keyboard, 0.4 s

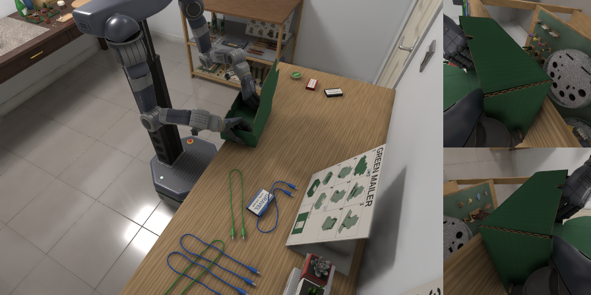R 55 821 709, 64 69 -35, 39 10 92, 6, tips 16 36 124, 21 58 125, 4 56 125, -12 56 122, -27 56 109. L 141 821 930, 73 68 -12, 30 -16 94, 4, tips 13 -46 123, 21 -65 124, 4 -65 124, -12 -64 121, -28 -65 109. Base. Camera 848, -4 77 63, 100 5 0

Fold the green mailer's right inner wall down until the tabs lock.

R> f8 w1 x6 ring 0 -1 0 L> x4
